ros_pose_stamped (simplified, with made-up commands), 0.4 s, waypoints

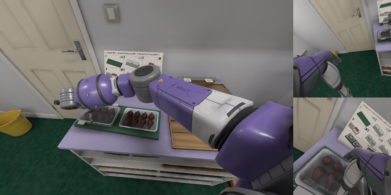R 632 -32 833, 1 1 -100, 72 -70 0, 96, tips 15 -22 118, 21 113 121, 4 111 123, -13 110 121. L 348 471 1112, 0 0 -100, -100 0 0, 96, tips 15 12 123, 21 -106 124, 4 -106 125, -13 -107 122. Base. Head -34 42. Camera 165 -47 1282, 61 -42 -67, -56 -83 0
right_pose: {position: {x: 0.6322, y: -0.0324, z: 0.8331}, orientation: {x: -0.921, y: -0.389, z: -0.005, w: 0.002}}
right_gripper: {position: 0.0960}
right_thumb: {thumb_x: 0.0145, thumb_y: -0.0221, thumb_z: 0.1183}
right_index: {index_x: 0.0206, index_y: 0.1130, index_z: 0.1211}
right_middle: {middle_x: 0.0040, middle_y: 0.1111, middle_z: 0.1232}
right_ring: {ring_x: -0.0128, ring_y: 0.1104, ring_z: 0.1209}
left_pose: {position: {x: 0.3484, y: 0.4706, z: 1.1119}, orientation: {x: -0.707, y: 0.707, z: -0.002, w: 0.001}}
left_gripper: {position: 0.0960}
left_thumb: {thumb_x: 0.0150, thumb_y: 0.0120, thumb_z: 0.1231}
left_index: {index_x: 0.0211, index_y: -0.1057, index_z: 0.1242}
left_middle: {middle_x: 0.0040, middle_y: -0.1062, middle_z: 0.1253}
left_ring: {ring_x: -0.0125, ring_y: -0.1069, ring_z: 0.1215}
base: {forward: 0.0000, left: 0.0000, turn_left: 0.000}
head: {pan: -0.600, tilt: 0.741}

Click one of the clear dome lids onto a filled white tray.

right_pose: {position: {x: 0.6315, y: -0.0323, z: 0.8383}, orientation: {x: -0.921, y: -0.389, z: -0.001, w: 0.003}}
right_gripper: {position: 0.0955}
right_thumb: {thumb_x: 0.0150, thumb_y: -0.0108, thumb_z: 0.1221}
right_index: {index_x: 0.0212, index_y: 0.1021, index_z: 0.1254}
right_middle: {middle_x: 0.0042, middle_y: 0.1058, middle_z: 0.1242}
right_ring: {ring_x: -0.0125, ring_y: 0.1051, ring_z: 0.1222}
left_pose: {position: {x: 0.3494, y: 0.4709, z: 1.1120}, orientation: {x: -0.708, y: 0.707, z: -0.002, w: 0.001}}
head: {pan: -0.598, tilt: 0.741}
